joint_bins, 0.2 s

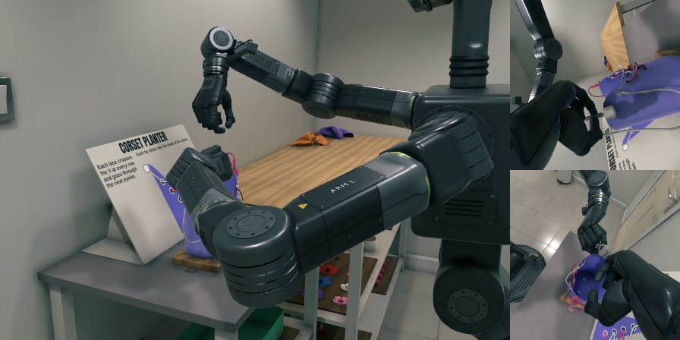R joints 96 9 -57 48 97 -107 -38, 534 -52 300, -23 -18 -96, 2 98 -19, 6, tips 18 32 106, 18 63 108, 6 43 74, -10 41 66, -22 39 60. L joints 65 52 -65 104 129 -30 -129, 533 73 218, 78 -53 -32, 52 84 -12, 0, tips 16 -38 104, 19 -52 107, 7 -45 63, -10 -43 56, -22 -41 51. Torso joints 272. Base. Camera 13 965 500, 39 -89 -25, -92 -40 1

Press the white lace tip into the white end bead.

128 128 128 129 128 128 128 16 128 128 128 128 128 128 128 128 128 128 128 128 128 128 128 129 128 127 127 128 127 131 0 128 128 128 128 128 128 128 128 128 128 128 128 128 128 128 128 128 128 128
